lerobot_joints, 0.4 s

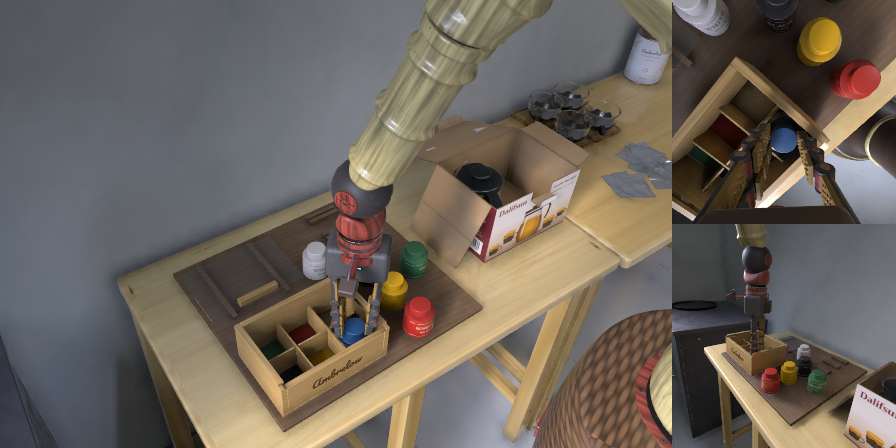R joints -5 19 40 98 1 23 66, 515 46 838, 0 0 -100, -88 -48 0, 34. Torso joints 262. Camera 144 580 1640, 45 -58 -67, -78 -62 1
{"j1.pos": -5.2, "j2.pos": 18.9, "j3.pos": 40.5, "j4.pos": 98.0, "j5.pos": 0.8, "j6.pos": 22.6, "j7.pos": 65.9, "grip.pos": 26, "t1.pos": 262.4}

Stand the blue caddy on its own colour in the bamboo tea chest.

{"j1.pos": -5.2, "j2.pos": 19.0, "j3.pos": 40.5, "j4.pos": 97.9, "j5.pos": 0.6, "j6.pos": 22.6, "j7.pos": 66.1, "grip.pos": 37, "t1.pos": 262.4}
